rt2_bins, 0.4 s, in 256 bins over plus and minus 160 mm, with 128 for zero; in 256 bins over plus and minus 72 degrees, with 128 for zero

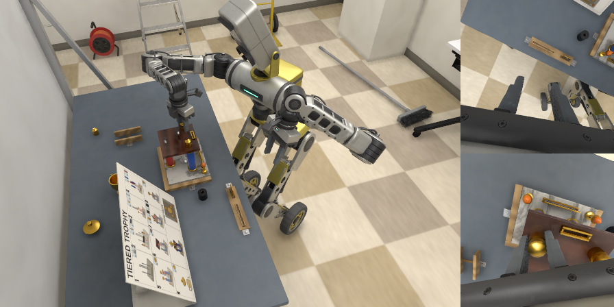R 355 -146 166, 0 0 -100, 1 100 0, 25. L 333 288 293, 29 -9 -95, -29 -96 0, 42. Base. Camera 943 732 1106, -47 -49 -73, -69 72 -4

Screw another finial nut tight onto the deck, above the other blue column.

0 128 129 128 129 128 43 255 128 128 128 128 128 128 158 128 128 128
